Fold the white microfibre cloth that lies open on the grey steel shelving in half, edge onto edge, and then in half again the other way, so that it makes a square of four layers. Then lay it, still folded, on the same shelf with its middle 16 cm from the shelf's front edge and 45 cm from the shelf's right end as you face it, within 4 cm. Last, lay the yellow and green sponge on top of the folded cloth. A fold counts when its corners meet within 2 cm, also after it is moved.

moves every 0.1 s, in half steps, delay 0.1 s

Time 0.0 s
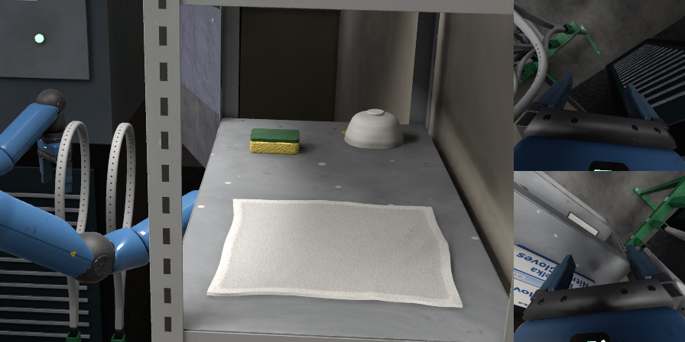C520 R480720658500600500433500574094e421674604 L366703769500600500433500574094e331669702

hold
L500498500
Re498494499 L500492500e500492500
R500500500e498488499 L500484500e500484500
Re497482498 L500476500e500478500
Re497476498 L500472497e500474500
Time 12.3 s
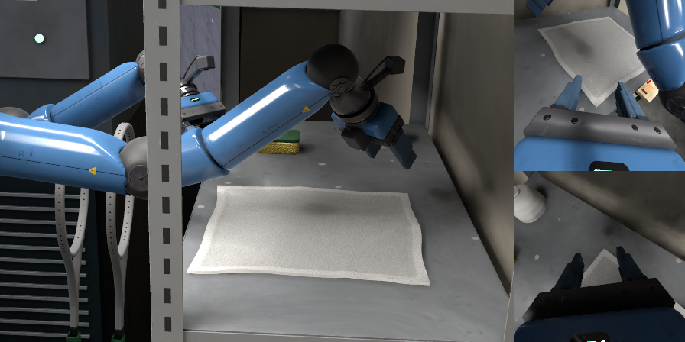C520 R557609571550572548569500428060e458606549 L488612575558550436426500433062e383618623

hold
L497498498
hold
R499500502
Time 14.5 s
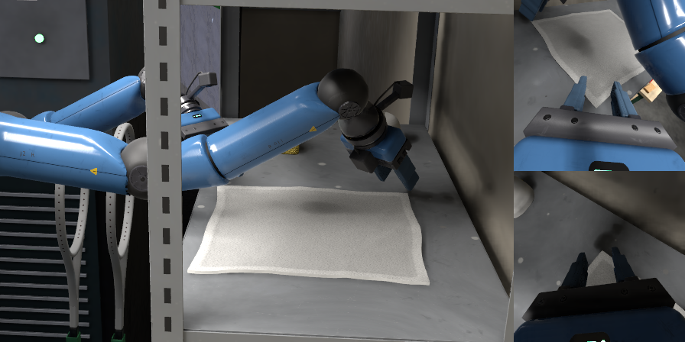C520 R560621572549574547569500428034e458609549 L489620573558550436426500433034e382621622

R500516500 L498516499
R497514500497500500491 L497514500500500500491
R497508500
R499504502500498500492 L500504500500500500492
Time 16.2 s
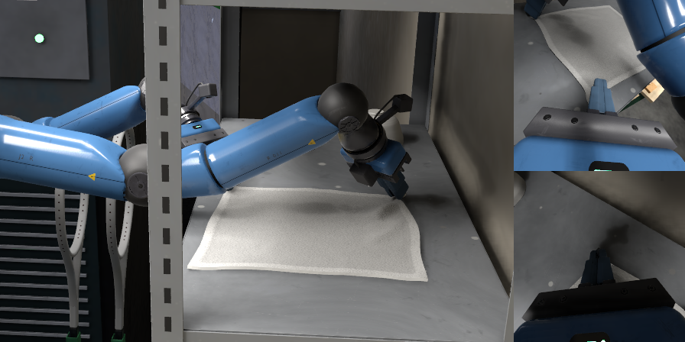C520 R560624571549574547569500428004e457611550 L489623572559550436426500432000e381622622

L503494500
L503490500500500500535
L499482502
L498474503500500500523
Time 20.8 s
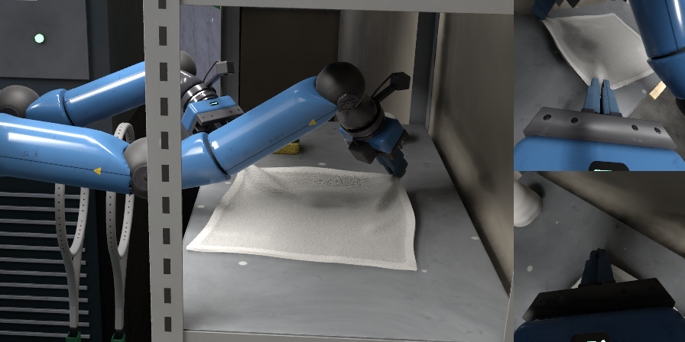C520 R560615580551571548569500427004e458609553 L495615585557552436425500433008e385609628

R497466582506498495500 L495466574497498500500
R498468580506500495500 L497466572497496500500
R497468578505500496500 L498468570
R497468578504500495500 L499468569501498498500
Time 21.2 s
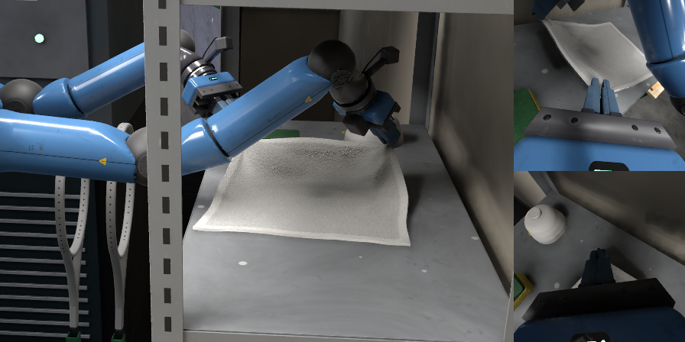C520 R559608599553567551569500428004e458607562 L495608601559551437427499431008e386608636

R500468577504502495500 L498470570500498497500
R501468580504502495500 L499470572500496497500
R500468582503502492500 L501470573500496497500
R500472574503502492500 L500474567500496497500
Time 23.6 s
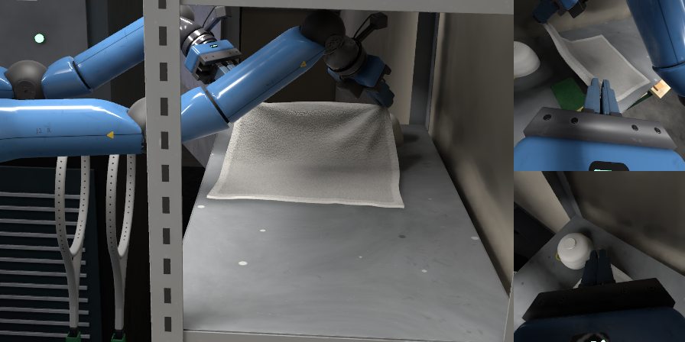C520 R560598622557563552568499427004e457599576 L495598622562550439429501429008e386601649

R491496411495496506500 L490494418509504504500
R490502406492496507500 L489502410508504506500
R490512408492496507500 L489512410508502506500
R491524414492496507500 L491526414509502504500
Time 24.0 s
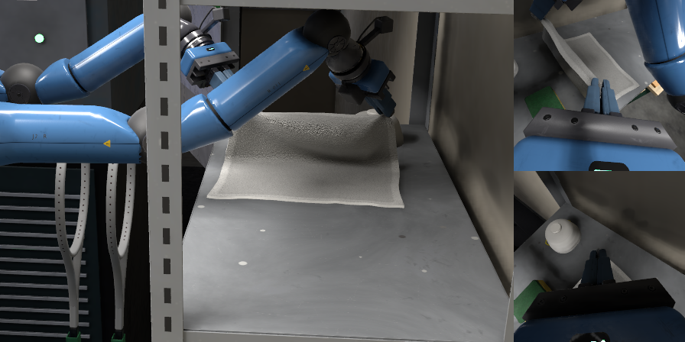C520 R557599600553568551570499429004e459600565 L492599602558557442428503431008e387601636

R493536422494496508500 L494536421509504504500
R494550431495496506500 L493548428508504506500
R494558434494496505500 L494554434506502505500
R495556439494498505500 L495556439506502505500
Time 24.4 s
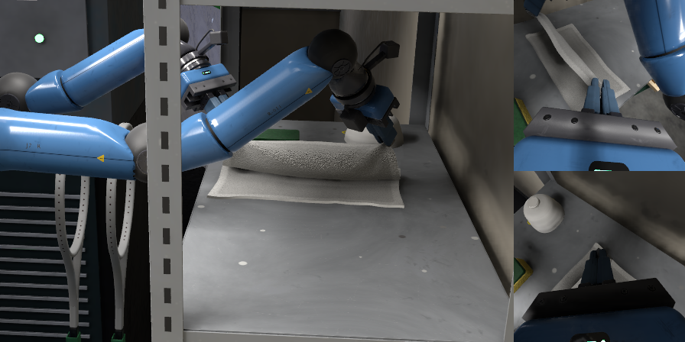C520 R556607586548572549572500431004e459604558 L491607587555562444426505433008e386602628

R496550448496498505500 L495552446505502504500
R496544455496498505500 L494544454504502501500
R497534463 L496534462504500501500
R497522478 L496522475
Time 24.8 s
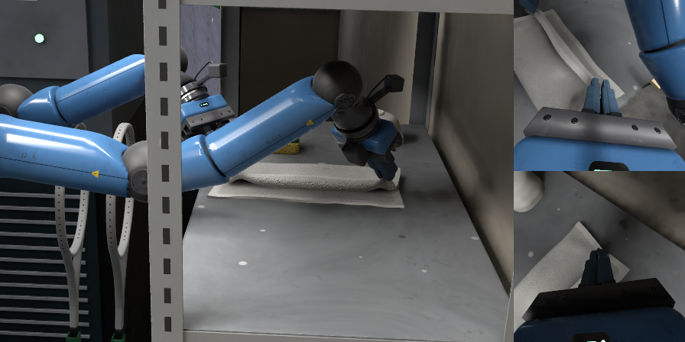C520 R555618575545576548573500432004e458610551 L490618575553565446425506434008e385606621

R498514486499500502500 L497514488502500501500
L498506496
R498500499
hold
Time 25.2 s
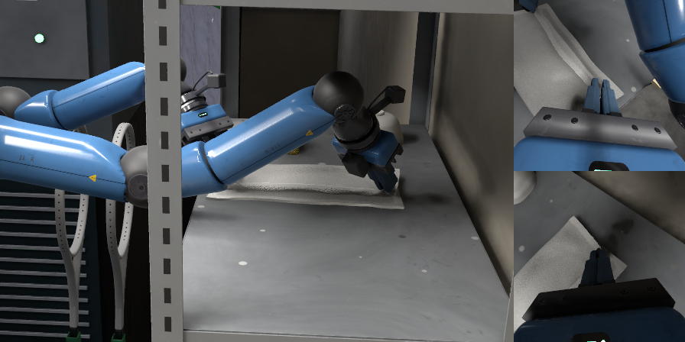C520 R555621572544576547573500432004e457611550 L490621573553566447425506434008e384607619

hold
R500482520 L500482520
R502464538 L500466540
R500456550 L502456551
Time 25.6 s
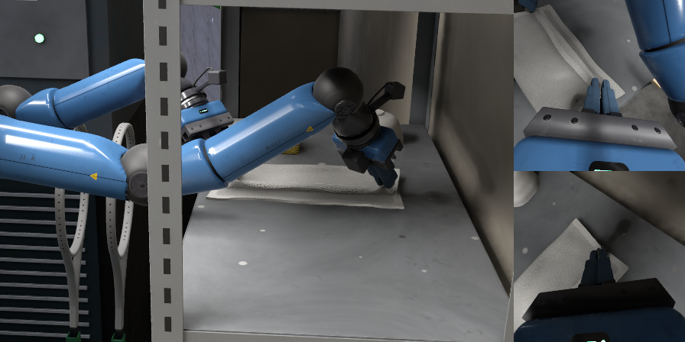C520 R555618574544576548573501432004e458610550 L490618575553566447425506434008e384606620

R501456553501498498500 L502454554
R502460548502498497500 L500458547
R500472534504500495500 L500474534500498500500
R500504500500500500500 L499506502
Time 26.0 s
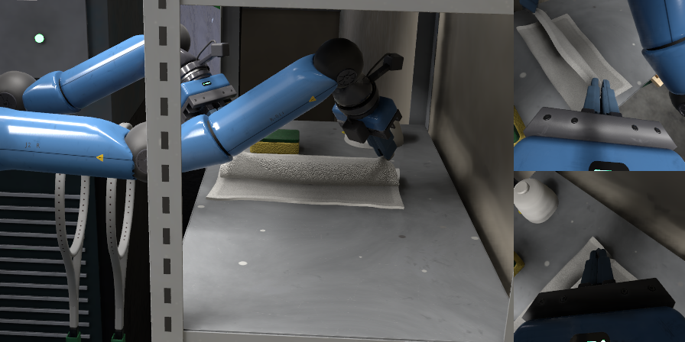C520 R556610585545575549574500432004e459603556 L491610586553566447425506434008e386601625

R500534470498500503500 L499534472500502500500
R499546454498500503500 L499544454
R499544454498500503500 L499540454
R499532464 L497534463
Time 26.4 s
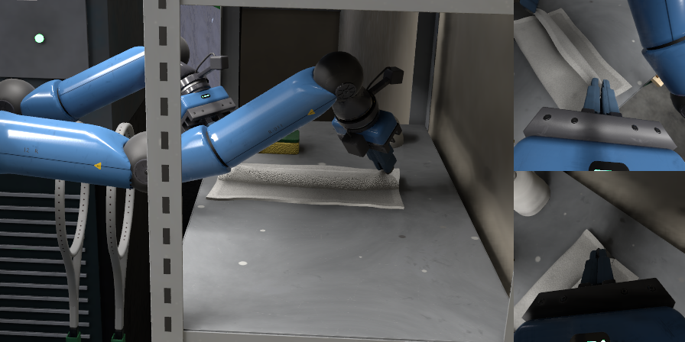C520 R555617579544576547573500432004e458607554 L490616581553566446425506434008e385604624

R498522476 L498522476
R496510489498500499500 L496510489500502500500
L496502499
hold
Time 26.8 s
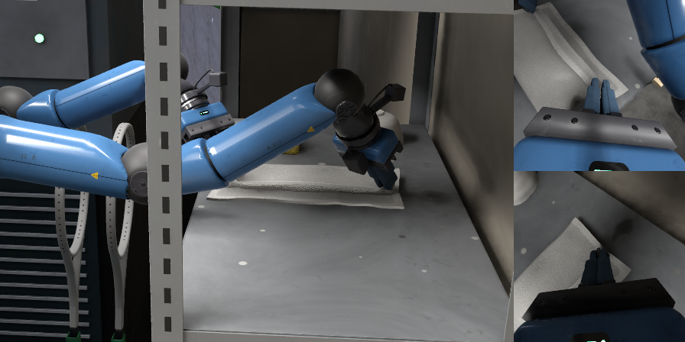C520 R555621575543577547573500432004e458611551 L490621576552566446425506435008e385607621

hold
R500500500
hold
hold
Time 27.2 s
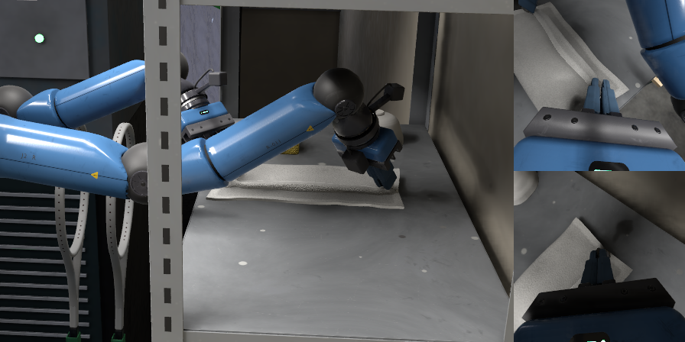C520 R555621575543577547573500432004e458611551 L490621576552566446424506435008e385607621

R500498500 L499500502
hold
R500498500
hold
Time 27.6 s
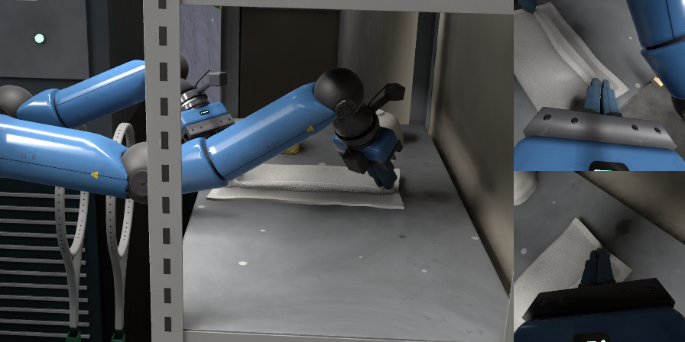C520 R555621575543577547573500432004e458610551 L490621576552566446424506435008e385607621

hold
R500498497500500500531 L500498497500500500528
L498496496
R498496496 L498496496
R498496496 L498496496
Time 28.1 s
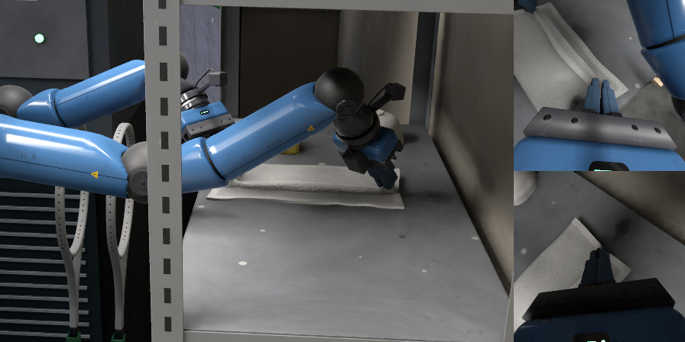C520 R555621574543577547573500432004e458610551 L490620576552566446425506435008e385607621

R500496497 L500494497
R500494497500500500513 L500494497500500500521
R499488494501502498500 L498488496498498499500
R499480492501502498510 L498480493496498495509
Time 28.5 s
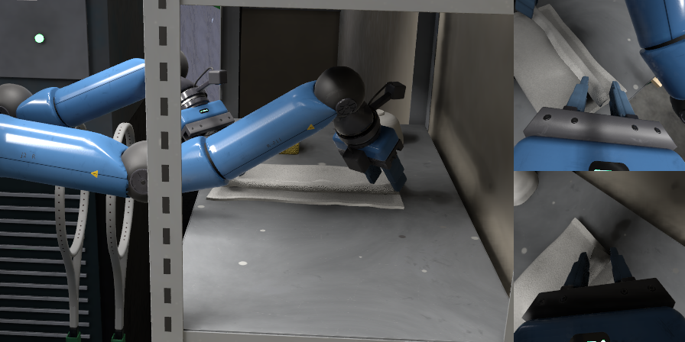C520 R555620574543577547573500432040e458609551 L490620575552566446424506435041e385606620

R497470488501504498500 L496472495495498494500
R495462484502506497512 L493466502494496495513
R490454480502506497500 L489462524492494497500
R487450478504506498512 L484462545491492498512
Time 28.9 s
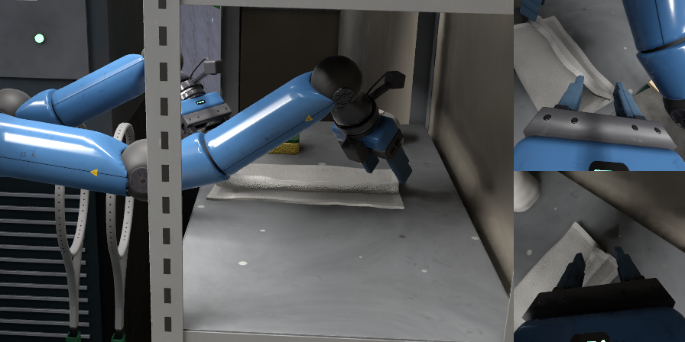C520 R555614571546576546571500430062e458608549 L489614574556562445426506433063e384609620

R483450475504508498500 L481466560488490499500
R482452477504510498506 L480470565490488497505
R486462482504510498500 L482478554491490498500
R491472486501506498500 L487482538494492498500
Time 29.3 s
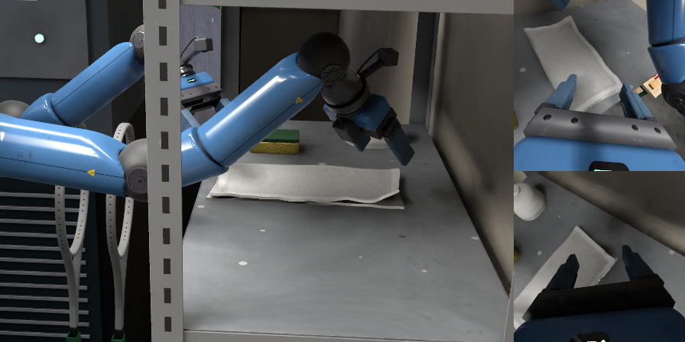C520 R552603566550574545566500425080e458607546 L486606586561557445432502427080e383616626

R494488491500502500500 L494490518497496498500
hold
R501500498 L501500498
hold
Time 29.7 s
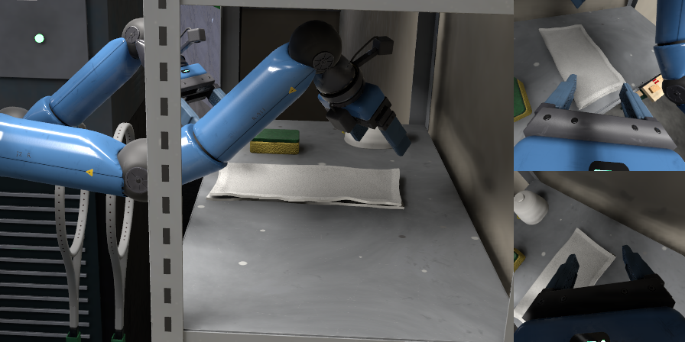C520 R550600564552573544564501423080e458607545 L484604592563555445434501424080e383620629

hold
hold
R498498503
R496498505 L499498502
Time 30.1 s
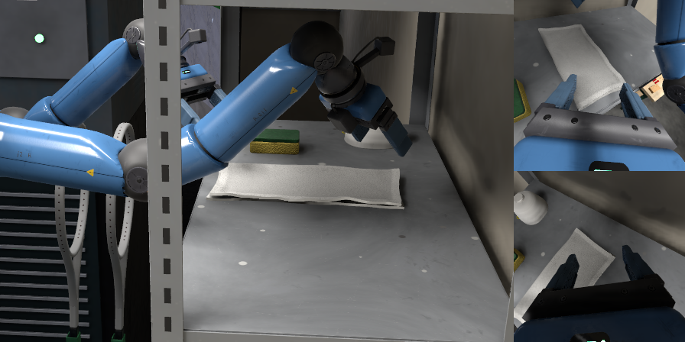C520 R550600564552573544564501423080e458607545 L484604591563555445434501424080e383620629

hold
hold
hold
R484486491504500495500
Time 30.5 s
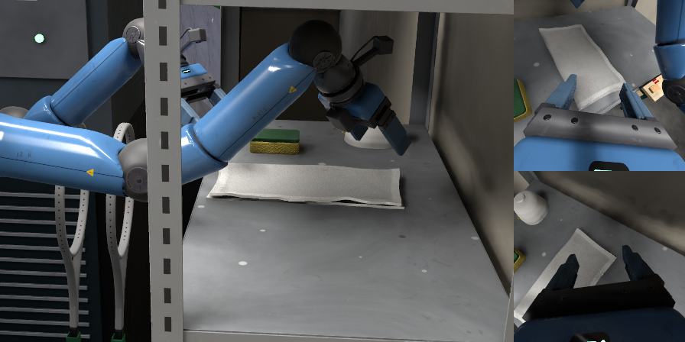C520 R550600564552573544564501423080e458607546 L484604592563555445434501424080e383619629

R463470483506498492496
R443454473508498489500 L497498500
R428444467510496483494
R417440464511496481500
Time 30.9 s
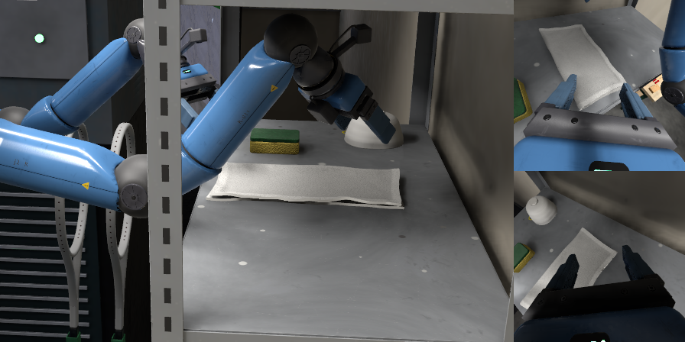C520 R539591559558565549565499424075e455615540 L484604592563555445434501425080e383619629

R413444466511496481497
R413452470510496483500 L500502503500498500500
R411464476510496483496 L503506510499498502492
R407486488510496483500 L506512519499496502500
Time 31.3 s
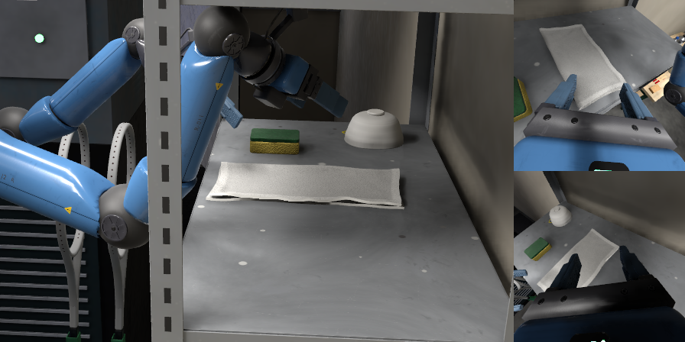C520 R520580553566552555566495425068e450623530 L484605593564555446435500424080e383620630

R408514504509496484500 L507516525502494501487
R419542522507496488500 L507518525
R431564536506496492496 L508518523500496500493
R441576543505496496500 L508516523500494500500
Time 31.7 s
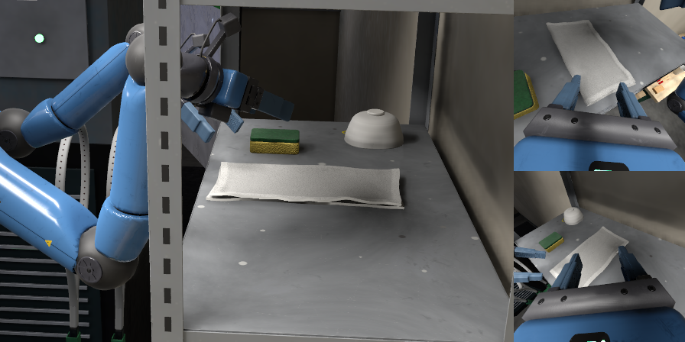C520 R503586556569542558567492426063e444636528 L486608597565555448437500422062e383621631

R447578548506498499500 L506512519
R449576549506500502500 L504508515500498500500
R448572546508500503497 L501506508500498500500
R454558538506500505500 L499504504
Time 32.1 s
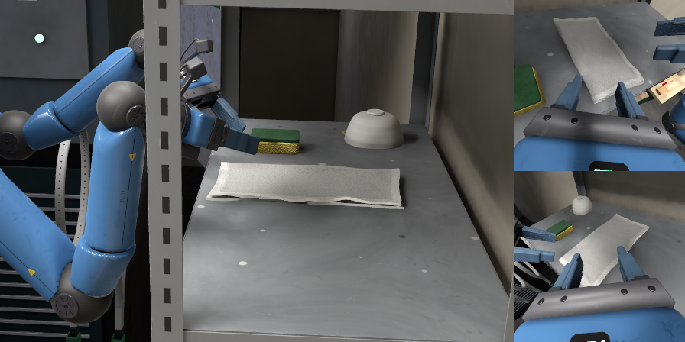C520 R492603566569539560567495426060e432655536 L488611601566556450440500420062e382622633

R467540528505500504500
R482520514503500502500
hold
hold
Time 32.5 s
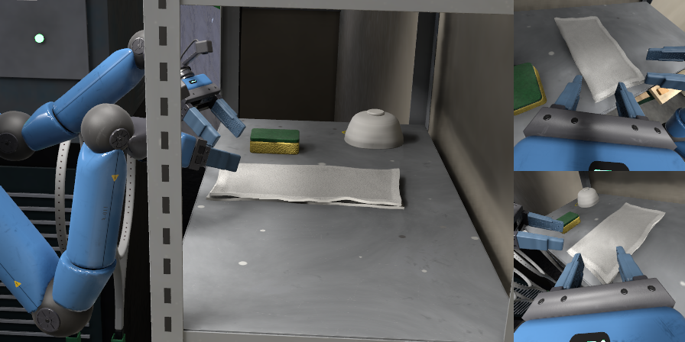C520 R486611571569538561567499426061e423664541 L487611601567556450440500420062e382623633

hold
hold
hold
hold
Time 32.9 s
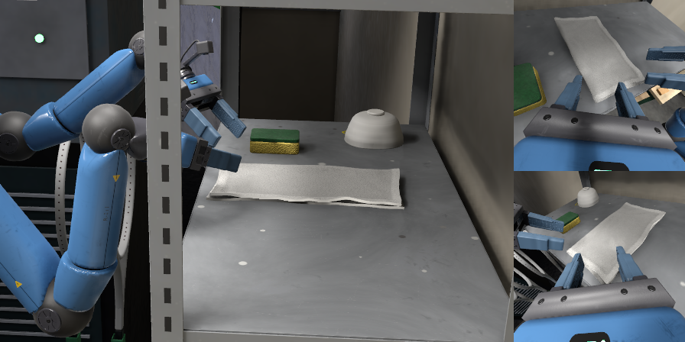C520 R486611571569539562567499426061e423664541 L488611601566556450440500420062e382623633

R501500498
R501500498
hold
hold
R503516502498506503488 L503516500500500500483
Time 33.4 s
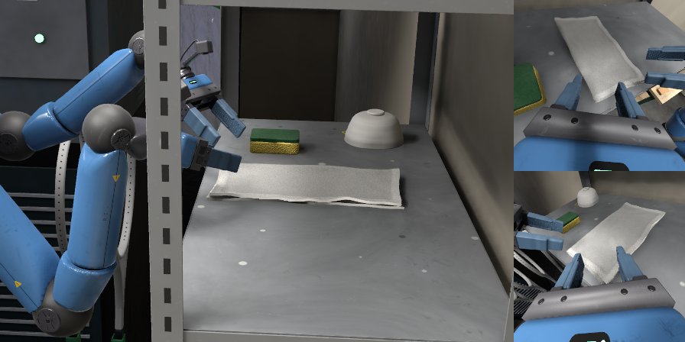C520 R486611571569539562567499426061e423664541 L487611601566556450440500420062e382623633

R509534504495512506478 L506532499500500500471
R511540506494514508500 L506540499
R508536506494512508476 L504536498500500500468
R505528504496510505500 L504528498
